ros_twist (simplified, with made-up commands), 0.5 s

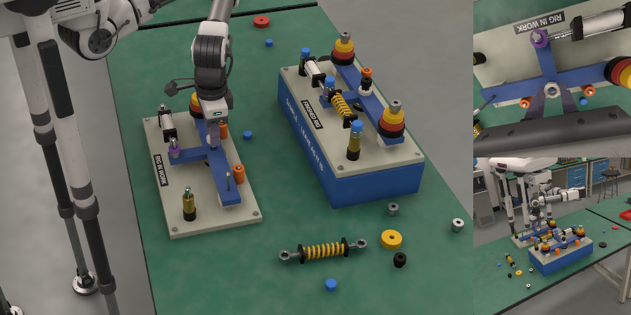R 406 -279 893, 0 0 -100, 26 97 0, 29. Base. Camera -87 -1272 1837, 36 65 -67, 87 -49 -1

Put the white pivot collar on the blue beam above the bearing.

twist: {linear: {x: 0.000, y: 0.000, z: -0.044}, angular: {x: 0.00, y: 0.00, z: 0.00}}
gripper: {position: 0.000}
cmd_vel: {linear: {x: 0.000, y: 0.000}, angular: {z: 0.000}}
